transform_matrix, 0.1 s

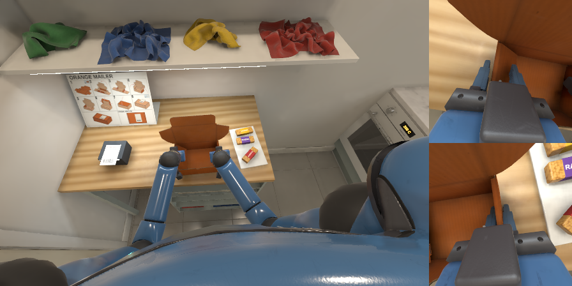R 527 -130 28, 57 -10 -82, -9 -99 5, 15. L 550 83 61, 57 -5 -82, -9 -100 -1, 45. Base. Camera 96 -15 854, 52 -11 -85, -21 -98 0
right matrix: 0.817 -0.091 0.570 0.527 -0.043 -0.994 -0.097 -0.130 0.576 0.054 -0.816 0.028; gripper: 0.015
left matrix: 0.813 -0.091 0.575 0.550 -0.077 -0.996 -0.048 0.083 0.576 -0.005 -0.817 0.061; gripper: 0.045
base: 0.000 0.000 0.000

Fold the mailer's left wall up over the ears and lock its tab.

right matrix: 0.814 -0.088 0.575 0.527 -0.033 -0.994 -0.106 -0.129 0.580 0.067 -0.812 0.025; gripper: 0.011
left matrix: 0.816 -0.070 0.574 0.550 -0.077 -0.997 -0.012 0.087 0.573 -0.034 -0.819 0.034; gripper: 0.041
